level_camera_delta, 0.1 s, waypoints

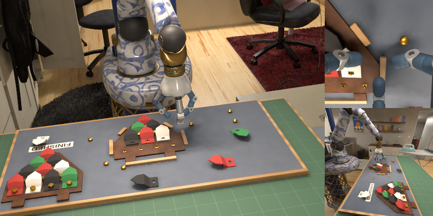R -3 648 1091, 0 100 0, 92 0 -39, 37, tips 0 -32 134, 21 12 133, -20 12 133. Base. Camera 707, -4 49 87, 100 8 0

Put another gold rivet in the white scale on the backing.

R523510516500500500491t500508498i497498500m502499500 B500500500
